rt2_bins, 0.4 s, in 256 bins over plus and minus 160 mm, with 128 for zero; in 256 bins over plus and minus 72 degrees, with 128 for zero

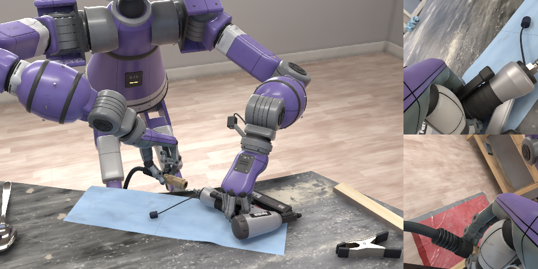R 445 -8 28, 26 12 -96, -42 91 0, 11, tips 6 33 123, 25 56 125, 10 61 124, -10 43 56. L 616 109 16, 7 5 -100, -62 79 0, 13, tips 15 -32 124, 21 -61 126, 9 -60 126, -10 -43 56. Camera 1309 -187 633, -83 26 -49, 31 95 -2

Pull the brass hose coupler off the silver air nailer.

0 128 128 128 128 128 128 255 129 128 128 128 128 128 128 128 128 128 128 128 128 128 128 128 128 128 254 128 128 128 128 128 128 128 128 128 128 128 128
